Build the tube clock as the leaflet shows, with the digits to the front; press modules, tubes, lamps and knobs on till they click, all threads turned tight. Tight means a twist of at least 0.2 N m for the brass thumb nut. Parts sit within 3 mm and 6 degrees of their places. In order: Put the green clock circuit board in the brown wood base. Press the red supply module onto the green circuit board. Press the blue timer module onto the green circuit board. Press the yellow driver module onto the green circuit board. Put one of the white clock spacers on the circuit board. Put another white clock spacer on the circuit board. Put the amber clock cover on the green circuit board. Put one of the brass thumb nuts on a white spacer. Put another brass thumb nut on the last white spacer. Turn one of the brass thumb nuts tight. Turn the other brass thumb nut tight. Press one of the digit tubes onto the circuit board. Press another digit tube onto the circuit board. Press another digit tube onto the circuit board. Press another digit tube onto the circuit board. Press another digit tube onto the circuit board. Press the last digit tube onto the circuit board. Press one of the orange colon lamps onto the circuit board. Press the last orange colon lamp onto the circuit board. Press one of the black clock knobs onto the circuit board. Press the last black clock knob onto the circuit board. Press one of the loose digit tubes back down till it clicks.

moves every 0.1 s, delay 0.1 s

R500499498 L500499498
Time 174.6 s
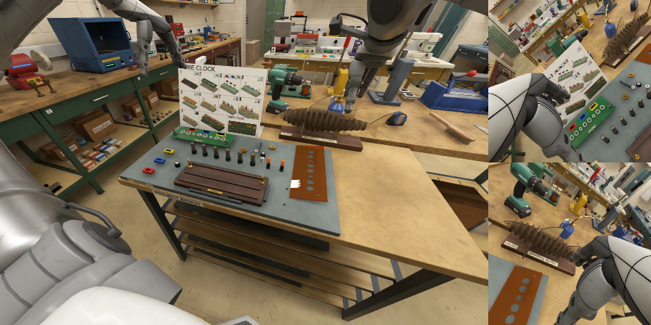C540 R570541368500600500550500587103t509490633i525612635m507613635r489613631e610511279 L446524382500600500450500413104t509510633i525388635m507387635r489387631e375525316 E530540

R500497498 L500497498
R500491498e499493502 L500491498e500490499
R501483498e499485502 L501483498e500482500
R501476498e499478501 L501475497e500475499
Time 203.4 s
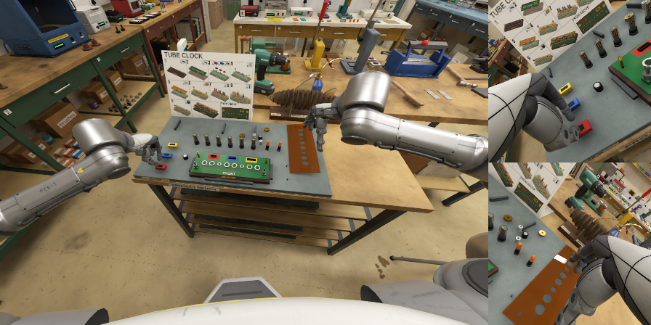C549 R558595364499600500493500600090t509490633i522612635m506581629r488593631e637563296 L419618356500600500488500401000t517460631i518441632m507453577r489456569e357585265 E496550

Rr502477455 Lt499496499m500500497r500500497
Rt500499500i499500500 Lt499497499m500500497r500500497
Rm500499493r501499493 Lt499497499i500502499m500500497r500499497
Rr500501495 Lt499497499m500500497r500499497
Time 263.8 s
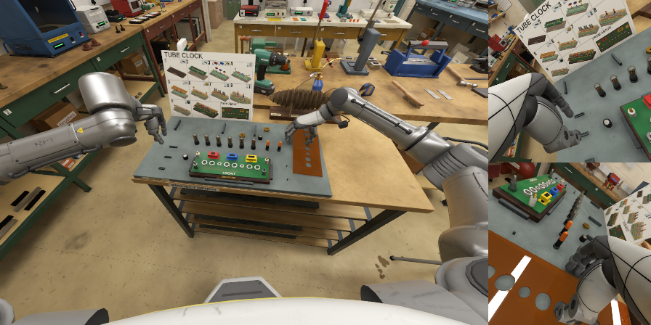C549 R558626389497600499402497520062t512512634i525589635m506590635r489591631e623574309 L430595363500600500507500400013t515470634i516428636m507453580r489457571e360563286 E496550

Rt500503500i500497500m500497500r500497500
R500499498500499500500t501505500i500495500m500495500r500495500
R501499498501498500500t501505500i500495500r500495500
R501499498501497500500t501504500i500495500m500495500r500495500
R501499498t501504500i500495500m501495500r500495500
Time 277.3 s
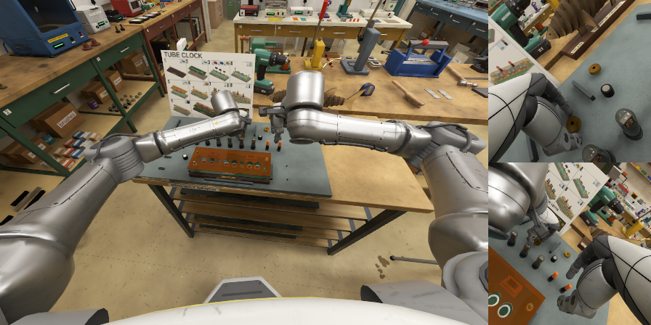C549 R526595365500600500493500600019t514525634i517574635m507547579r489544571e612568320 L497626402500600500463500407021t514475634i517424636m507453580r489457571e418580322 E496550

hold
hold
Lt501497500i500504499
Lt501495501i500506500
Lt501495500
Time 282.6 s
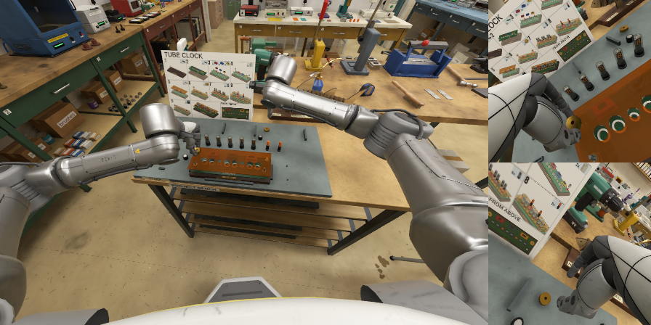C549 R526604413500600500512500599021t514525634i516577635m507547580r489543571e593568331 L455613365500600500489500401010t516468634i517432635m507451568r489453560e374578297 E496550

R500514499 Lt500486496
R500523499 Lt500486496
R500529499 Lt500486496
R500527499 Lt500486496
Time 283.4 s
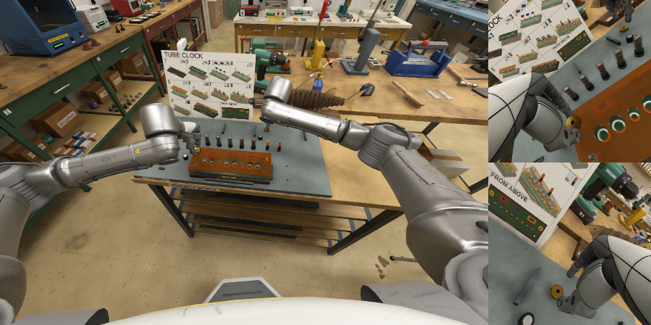C549 R526619413500600500511500599021t514525634i516577635m507547580r489543571e592576329 L455613365500600500489500401010t516468634i517432635m507451568r489453560e374578297 E496550

Lt500486496
Lt500486496
R501501499 Lt500486496
R500505499499500500500 Lt500486496
R500509499 Lt500486496
R500510499 Lt500486496
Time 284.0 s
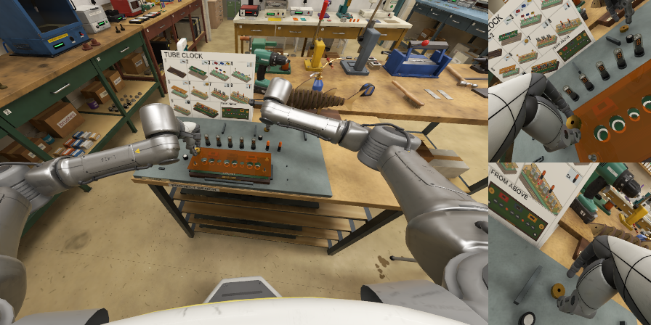C549 R526620413500600499512501599021t514525634i516577635m507547580r489543571e592577329 L455613365500600500489500401010t516468634i517432635m507451568r489453560e374578297 E496550

R500511499 Lt500486496
R500511499e498504499 Lt500486496
R500510499e497503500 Lt500486496
R501506499e498502500 Lt500486496
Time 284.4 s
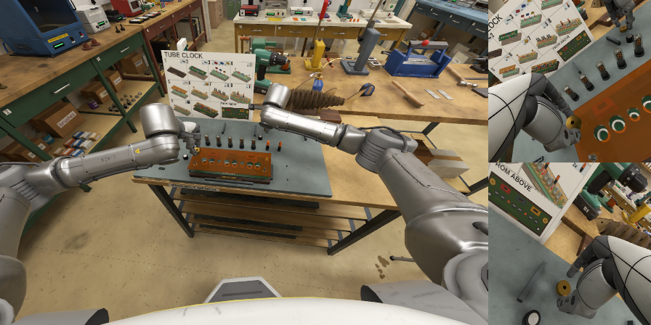C549 R526625413500600499512501599021t514525634i516577635m507547580r489543571e591578328 L455613365500600500489500401010t516468634i517432635m507451568r489453560e374578297 E496550

Lt499486496
R500500498 Lt499486496
Lt499486496
Lt499486496
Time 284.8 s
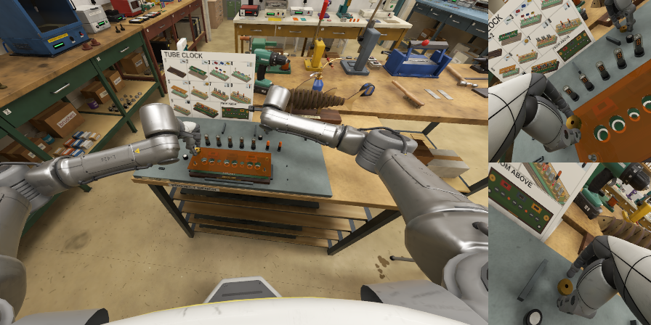C549 R526626413500600499512501599021t514525634i516577635m507547580r489543571e591579328 L455613365500600500489500401010t516468634i517432635m507451568r489453560e374578297 E496550

Rt500501500i500499500 Lt499486496
R501499499t501505500i500495500 Lt499486496
Lt499486496
Rt501504500i500495500 Lt499486496
Rt501503500i500495500 Lt499486496
Rt501503500i500495500 Lt499486496
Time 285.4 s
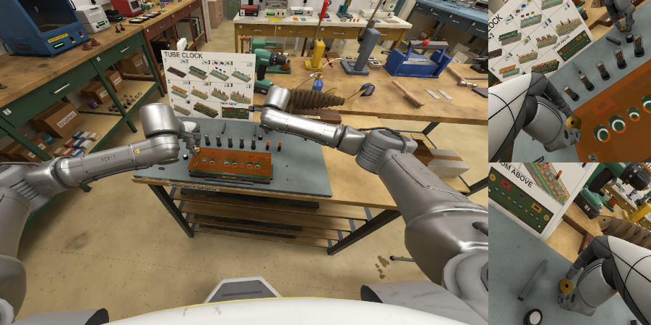C549 R526626413500600499512501599014t515529634i517572636m506547580r489543571e591579328 L455613365500600500489500401010t516468634i517432635m507451568r489453560e374578297 E496550

Rt500503500i500494500 Lt499486496
Rt500501500i500497499 Lt499486496
Rt500506498i501493497m500500498r500500498 Lt499486496
Rt501512496i502489496m500500496r500500497 Lt499486496
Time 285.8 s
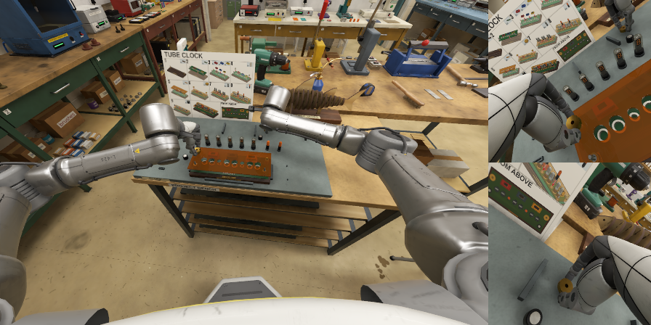C549 R526626413500600499512501599011t515530634i517568636m506547580r489543571e591579328 L455613365500600500489500401010t516468634i517432635m507451568r489453560e374578297 E496550

Rt501515496i502488496r500500497 Lt499486496
R500493498t501514496m500500497r500500497 Lt499486496
R500485496t501513497m500500497r500500497 Lt499486496
R499476484t501513497m500500497r500500497 Lt499486496
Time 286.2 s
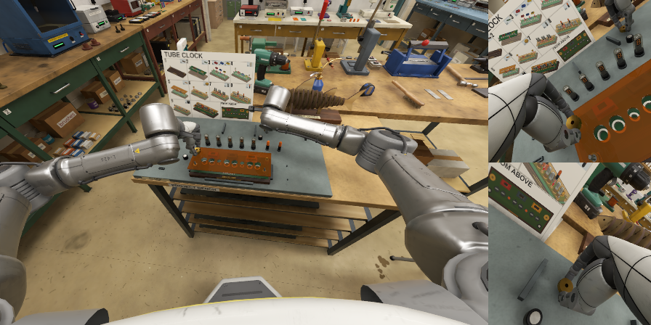C549 R526626412500600499512501599009t516532634i517567635m507547576r489544568e591579328 L455613365500600500489500401010t516468634i517432635m507451568r489453560e374578297 E496550

R497471470t501513497m500500497r500501497 Lt499486496
R496471457t501513496m500500497r500501497 Lt499486496
R495474450t501513496m500500497r500501497e517495494 Lt499486496
R495478445t501513496m500500497r500501497e515496494 Lt499486496
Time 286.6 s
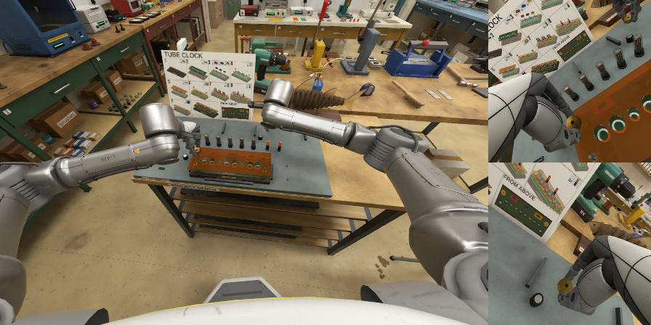C549 R525615402500600500512500599009t515532634i517567635m507547572r489544564e596577327 L455613365500600500489500401010t516468634i517432635m507451568r489453560e374578297 E496550

R495480445t501513497m500500497e512499494 Lt499486496
R494483443t501513497m500501498r500501499e508501495 Lt499486496
R494487443t501513497m500501498r500501499e506503496 Lt499486496
R494493444t501513496e504506496 Lt499486496
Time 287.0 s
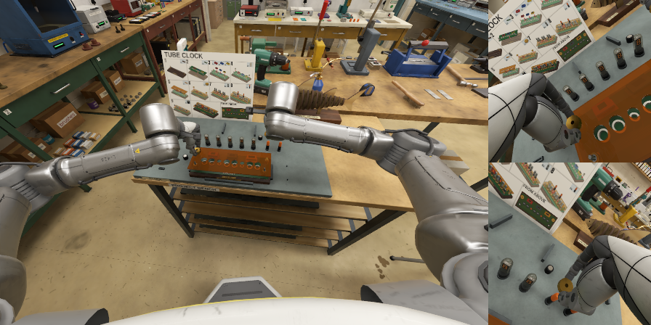C549 R523607380500600501512499599009t516532634i517567635m507548569r489546561e602576324 L455613365500600500489500401010t516468634i517432635m507451568r489453560e374578297 E496550

R495499446t501513496e504497499 Lt499486496
R496507460t501513496e504494500 Lt499486496
R498515476499500499500t501513496e501500499 Lt499486496
R499513490t501513497 Lt499486496
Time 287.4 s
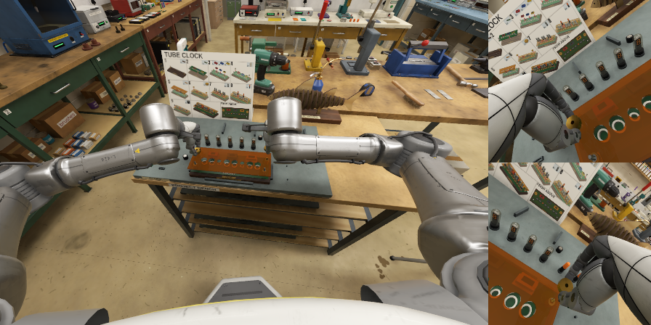C549 R521607360500600501512499599009t516532634i517567635m507548568r489546560e605576323 L455613365500600500489500401010t516468634i517431635m507451568r489453560e374578297 E496550

Rt501513497 Lt499486496
Rt501513497 Lt499486496
Rt501513496 Lt499486496
Rt501513496 Lt499486496
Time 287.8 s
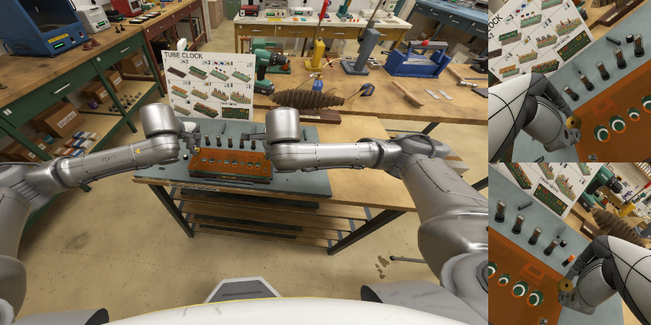C549 R521610357500600500512500599009t516532634i517567635m507548568r489546560e605577322 L455613365500600500489500401010t516468634i517432635m507451568r489453560e374578297 E496550

R501501499499500501500 Lt499486496
R501503499498500501500 Lt498486496
R501504499 Lt498486496
R500504499499500500500 Lt498486496
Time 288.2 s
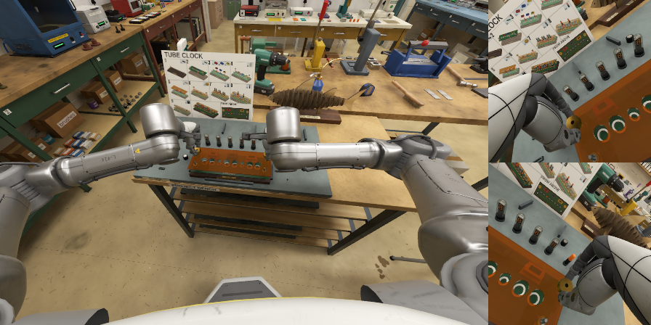C549 R521611357499600498511502599009t516532634i517567635m507548568r489546560e605578322 L455613365500600500489500401010t516468634i517432635m507451568r489453560e374578297 E496550

R500503499 Lt498486496
R500502499 Lt498486496
R501501499 Lt498486496
Lt498486496
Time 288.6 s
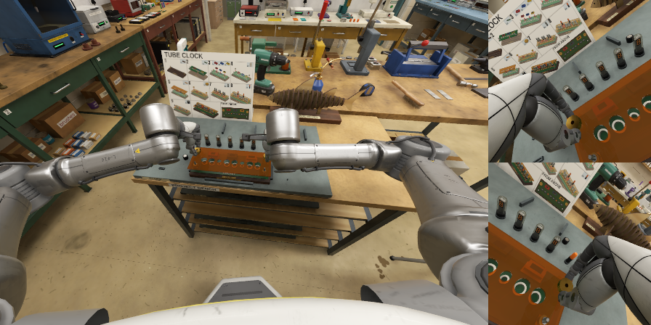C549 R521613357500600497512503599009t516532634i517567635m507548568r489546560e605578321 L455613365500600500489500401010t516468634i517432635m507451568r489453560e374578297 E496550

R500499499 Lt498486496
Lt498486496
Lt498486496
R500499499501503500500t502521493i503481493m500500501 L501499499500503500500t498486496
R499499498502506500500t503525491i504477491 L501499499500507500500t498486496
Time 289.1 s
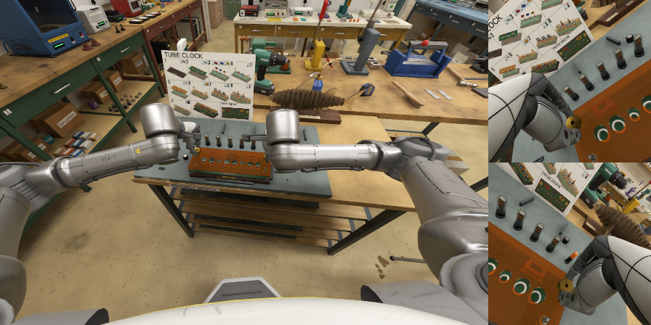C549 R521613357499600497512503599009t516532634i517567635m507548568r489546560e605579321 L455613365500600500488500401010t516468634i517432635m507451568r489453560e374578297 E496550

R499500498502516500500t503525491i504476491e485496510 L501499499500521500500t498486496
R499500498501529499500t503525491e477479521 L500500499499539500500t498486496
R498499499500538499500t503526490i502474490m500500499e470451531 L499500498500551500500t498487496
R498499499500541499500t503525491i501475490e468435532 L499499498500554499500t498487496
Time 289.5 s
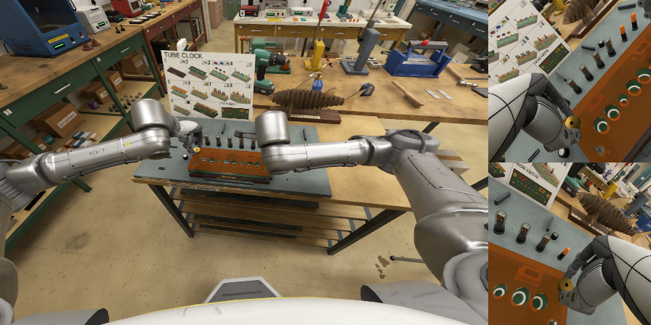C549 R521613357499600500540501592008t516534633i521567635m507548568r489546560e600576325 L455613365499600499451499413010t516468634i517432635m507451568r489453560e370573295 E496550

R499498500501532500500t503523492i497476490e475448522 L499499499500555499500t498487496i502514496
R499498500500516500500t505529488i495472487 L499500500499555499500t498486496i502515495e509479517
Rt505527490i499474489 L500499500499555500500t498485496i503516495
Rt504520494i502482494 L501498499499556500500t498485496i503517495
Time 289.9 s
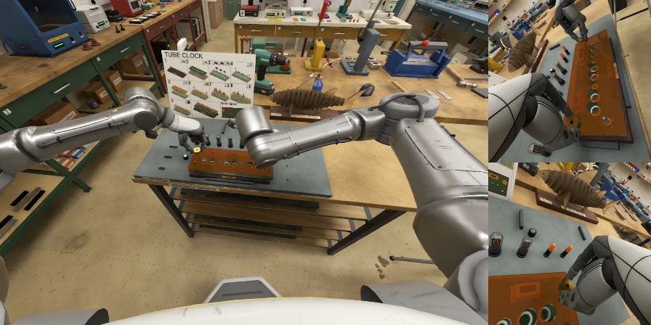C549 R521613357500600500570500572008t516533633i518567635m507548567r489546560e591557334 L455614365499600500404499472009t516467634i516431635m507451568r489453560e368560297 E496550

Rt504514496i498486495 L501498499499557500500t498484495i503519494
Rt504510497i494490496 L500499498499556499500t498484495i502518494
Rt504507498i499493498 L500498498499543500500t498487496i502515495
Rt503505499i500495499m500500501 L500498498499521501500t497489497i502513496
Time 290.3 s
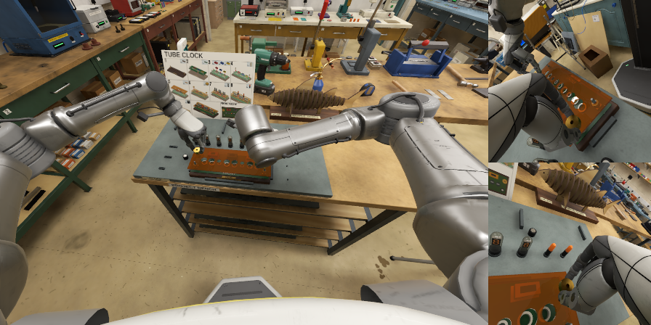C549 R521613357500600500570500572009t516533634i517568635m507548567r489546560e591557334 L455613365501600501412501547009t516467634i516432635m507451568r489453560e380561309 E496550

Rt502504499m500500502r500500502 Lt497491498i502512497
Rt503507499i501492498r500500501 L500499498500501501500t497491498i502511497
Rt503507499i501492498 Lt497491497i502510497
R501499499t503507499 Lt497493498i501508498
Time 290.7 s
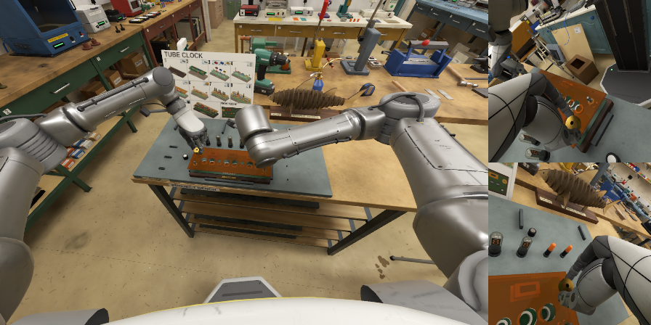C549 R521613357500600500570500572010t516532634i516568636m507548569r489546561e591557334 L455613365500600500417500556010t516468634i517432635m507451568r489453560e385561312 E496550

R501499499500498500500t501503499i500496499e500492501 L500499499500497500500t498497499i500504499
R500498499500494500500t500500499i500501500e504488500 L500498499500493500500t500500501i499500500
R500498499500479500500t500500499 L500498499500479500500t500501500i500499500
R500499499500460500500t500499500i500501500e532483488 L500499499500461501500
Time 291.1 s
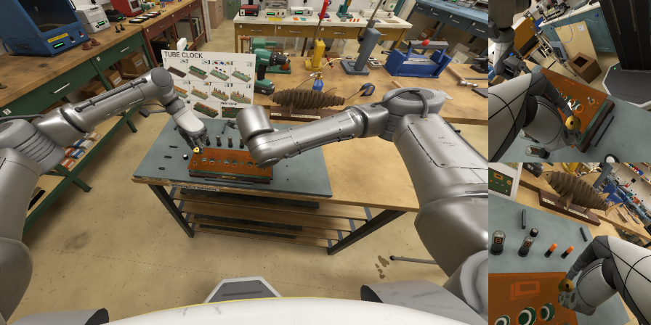C549 R520613357500600500565500576011t515531634i516570636m507548569r489546561e591555334 L455613365500600500413500550012t515469635i516430636m507451568r489453560e384562311 E496550

R501500498500447500500i500501500 L500500498500448500500t500501500i500499500e465497470
R501499498500443501500t500499500i500501500 L500499498501443500500t500502500i500499500
R502498499500443501500t500499500i500502500 L500499499501443500500t500502500i500498500
R502499499500444501500i500503500m500500502r500499503e545484470 L501499498501444499500e483514477
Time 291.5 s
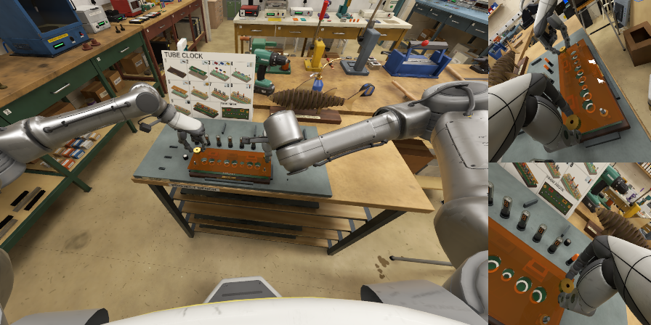C549 R520613357501600499498501600014t515530634i516571636m507548569r489546561e607548327 L455613365498600499402498480014t515470634i516428636m507451568r489453560e372559301 E496550

R501499500500444502500m500501503r500498505 L502499498501444499500
R500499499500443502500i500500499m500499507r500499506e522472480 L501499499502444499500m500501505r500502504
R500498499500447502500r500499506 L501499499502448499500m500502508r500501505
R501498500500457502500i500499500m500500504 L501499499502456499500m500501507r500501506
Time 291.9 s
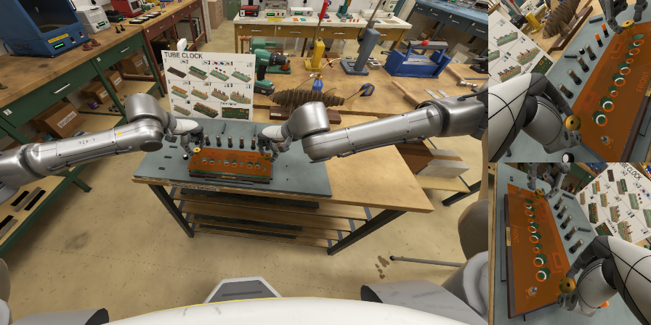C549 R520613357502600500426501568015t515529634i517573635m507548575r489545567e620540317 L455613365500600499445499416015t515471634i517427636m507452571r489454562e367566294 E496550

R500498500500464502500m500500502r500499503 L500499500501463500500m500499504r500501506
R500498501500467501500m500500502 L500500499501467501500m500499504r500501505
R500497501500469501500m500500502e479470510 L500500499501468501500m500500502r500501504
R499497500500471500500m500500502e488501510 L500500499500469501500m500500502r500501502
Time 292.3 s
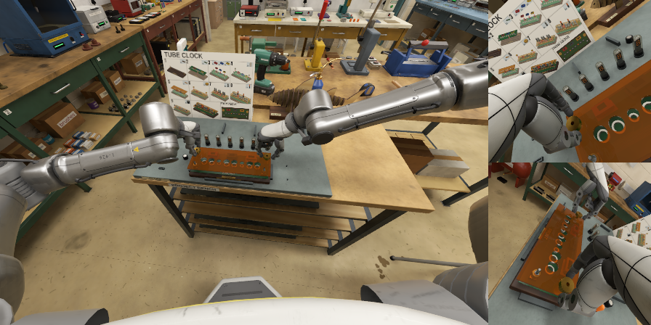C549 R521613358500600501403500522015t515529634i517573636m507547578r489543571e617524318 L455613365501600500494500400015t515471634i517427636m507453578r489456570e373576298 E496550

R499498498499471500500e497527509 L501499499500470501500m500500502
R500499498499469500500m500500501 L502499499500469501500
R500499498499461500500 L502500499500461501500e532501525
R499499498500455500500 L501499499499456501500e530476533
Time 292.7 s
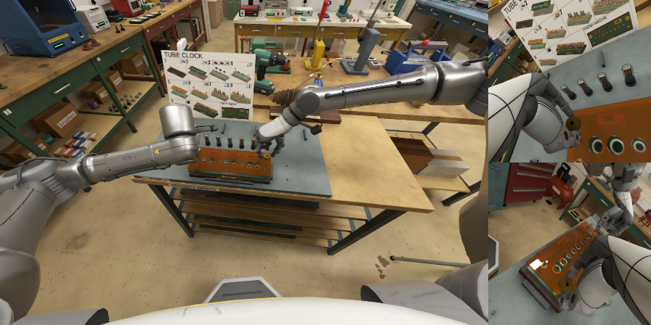C549 R521613358500600501402500480015t515529634i517573636m507547580r489543571e614529321 L455613365501600500538500407015t515471634i517427636m507453580r489456571e383581304 E496550

R498499498499466500500 L499498499500467501500e520468527
R499499498499484500500 L499498499500484501500
L499498498
hold
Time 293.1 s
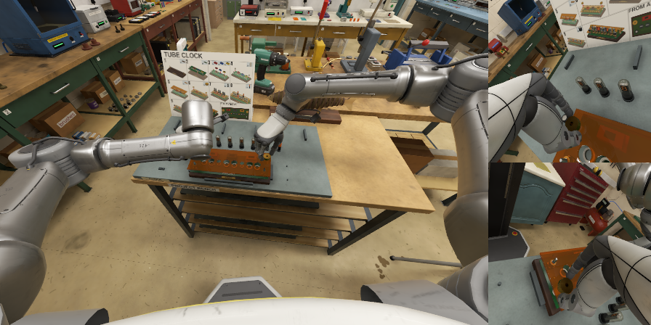C549 R520613357499600500417499444015t515529634i517573636m507547580r489543571e608536326 L455613365501600500569500428015t515471634i517427636m507453580r489456571e391573312 E496550

hold
hold
R500500501
R500500501
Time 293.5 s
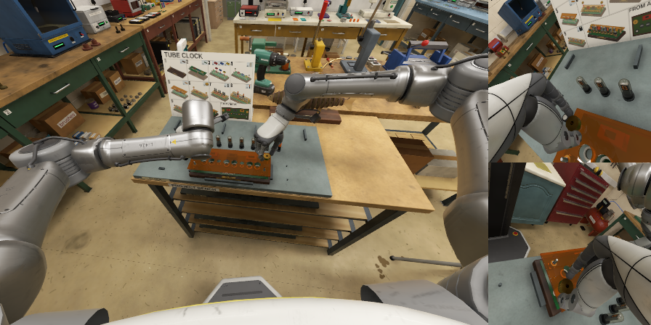C549 R520613357499600500417499444015t515529634i517573636m507547580r489543571e607536326 L455613365500600500569500428015t515471634i517427636m507453580r489456571e391573313 E496550

hold
hold
R500500499501504499500i500498500 L500500499500504500500t500499500i499503500e496493500
R500501498501511499500t501503501i500496500 L500500499500511500500i500503500e490483499
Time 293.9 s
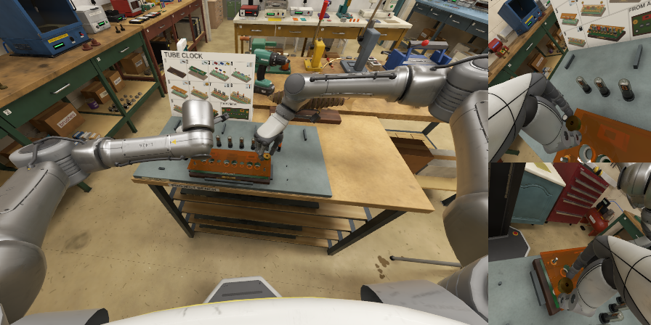C549 R520613358499600500417499445015t515529634i517573636m507547580r489543571e607536326 L455613365500600500569500428015t515471634i517427636m507453580r489456571e391573313 E496550

R500500499500529499500 L499499499500528500500t501491498i501510497m500500499r500500499e474474490
R500500499500544500500t500502500i500496499 L499499498500544500500t500499500i500503499m500500501r500500501
R500499499501544500500t501510497i502487496m500500498r500500498 L499498498501544500500t500498499i500503499r500500501
R500498498501536501500t500501500i500497500m500500501r500500501e507472489 L499498498501537499500t501485496i502515496m500500498r500500498
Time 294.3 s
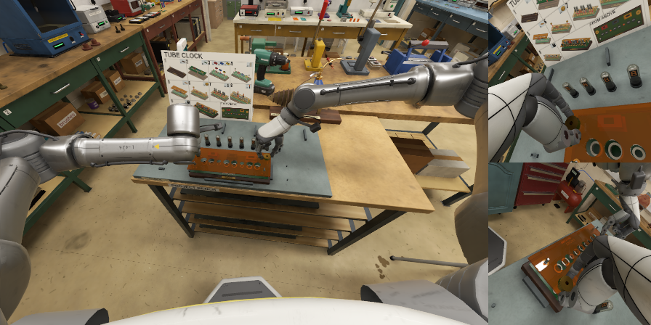C549 R520614358501600500401501486011t515532634i517570636m507547580r489543571e612531322 L455614365499600499531500405011t515469634i516431635m507453580r489456571e382565309 E496550

R500498499501531501500t500501500i500497500r500500501 L500499499500531499500t503474491i505527490m500500496r500500497
R501499498500530501500t501512497i501488497m500500499r500500499e506492493 L500499499500531499500t503470488i506532486r500500497
R500500496500533501500t502521493i503479492m500500496r500500497 L501499499500534499500t503470488m500500497r500500497
R500500497501536500500t501516495i502485495r500500497 L501499498500536499500t503471489i504529487m500500497r500500497
